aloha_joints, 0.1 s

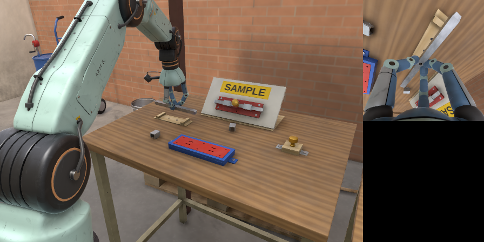R joints -12 38 70 -4 57 20, 606 121 73, 10 -1 -99, 99 -11 10, 6, tips 0 -18 146, 2 5 145, -8 5 143. Torso joints 238. Base. Camera -238 -373 456, 79 44 -42, 47 -88 -5
[-0.206, 0.662, 1.219, -0.075, 1.001, 0.345, 0.05, 0.000, -0.018, 0.146, 0.002, 0.005, 0.145, -0.008, 0.005, 0.143, 0.238, 0.000, 0.000, 0.000]

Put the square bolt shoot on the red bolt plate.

[-0.195, 0.523, 1.487, -0.145, 0.747, 0.398, 0.14, 0.000, 0.008, 0.130, -0.024, -0.014, 0.119, 0.016, -0.009, 0.122, 0.238, 0.000, 0.000, 0.000]
